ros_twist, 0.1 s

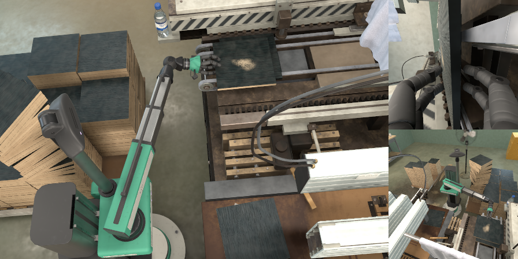R 524 768 274, 97 0 -23, -23 0 -97, 36, tips 18 -26 147, 18 26 147, -18 25 147, -18 -26 146. Camera 436 -399 1867, -3 45 -89, 100 -7 -7

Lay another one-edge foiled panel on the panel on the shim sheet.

twist: {linear: {x: 0.034, y: 0.001, z: 0.000}, angular: {x: 0.00, y: 0.00, z: 0.00}}
gripper: {position: 0.036}
thumb: {thumb_x: 0.000, thumb_y: 0.000, thumb_z: 0.000}
index: {index_x: 0.000, index_y: 0.000, index_z: 0.000}
middle: {middle_x: 0.000, middle_y: 0.000, middle_z: 0.000}
ring: {ring_x: 0.000, ring_y: 0.000, ring_z: 0.000}
